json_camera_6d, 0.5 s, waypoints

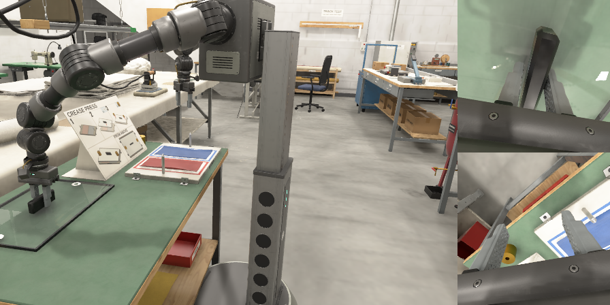R -236 -253 1849, -4 95 31, 79 22 -57, 70. L -605 161 1140, -4 95 31, -99 -9 14, 27. Base. Camera 553, 3 -95 -31
{"right": {"position": [-0.236, -0.253, 1.849], "rotation": [0.607, -0.227, 0.762, 0.794, 0.219, -0.567], "gripper": 0.070}, "left": {"position": [-0.605, 0.161, 1.140], "rotation": [-0.161, 0.304, -0.939, -0.986, -0.086, 0.141], "gripper": 0.027}, "base": [0.000, 0.000, 0.000]}

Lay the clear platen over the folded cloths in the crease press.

{"right": {"position": [-0.236, -0.253, 1.849], "rotation": [0.607, -0.227, 0.762, 0.794, 0.219, -0.567], "gripper": 0.070}, "left": {"position": [-0.600, 0.147, 1.133], "rotation": [-0.161, 0.304, -0.939, -0.986, -0.086, 0.141], "gripper": 0.000}, "base": [0.000, 0.000, 0.000]}
